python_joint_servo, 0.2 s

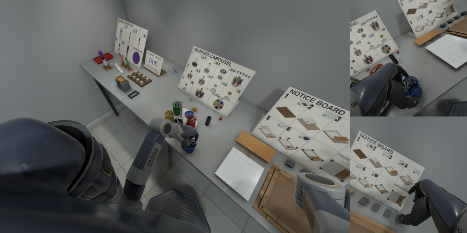R joints 32 54 53 84 5 -104 -53, 418 -580 223, 23 14 -96, 93 -33 17, 41, tips 15 8 124, 15 85 125, 6 44 74, -10 40 66, -21 39 60. L joints 50 -6 -54 112 21 -79 -19, 387 63 70, -12 -23 -97, -89 46 0, 41, tips 15 -8 124, 15 -85 126, 7 -44 74, -10 -40 66, -21 -39 59. Torso joints 609. Base. Camera 101 27 681, 55 23 -81, 39 -92 0
right.servo_j([0.559, 0.938, 0.922, 1.468, 0.087, -1.816, -0.918])
right.gripper.move(0.041)
right.move_thumb(0.015, 0.008, 0.124)
right.move_index(0.015, 0.085, 0.125)
right.move_middle(0.006, 0.044, 0.074)
right.move_ring(-0.010, 0.040, 0.066)
right.move_little(-0.021, 0.039, 0.060)
left.servo_j([0.880, -0.113, -0.951, 1.962, 0.374, -1.383, -0.323])
left.gripper.move(0.041)
left.move_thumb(0.015, -0.008, 0.124)
left.move_index(0.015, -0.085, 0.126)
left.move_middle(0.007, -0.044, 0.074)
left.move_ring(-0.010, -0.040, 0.066)
left.move_little(-0.021, -0.039, 0.059)
torso.move(0.609)
base.move(0.000, 0.000, 0.000)

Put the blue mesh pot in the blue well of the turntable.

left.servo_j([0.881, -0.114, -0.950, 1.963, 0.373, -1.383, -0.324])
left.gripper.move(0.038)
left.move_thumb(0.015, -0.011, 0.124)
left.move_index(0.016, -0.082, 0.126)
left.move_middle(0.007, -0.043, 0.073)
left.move_ring(-0.010, -0.041, 0.065)
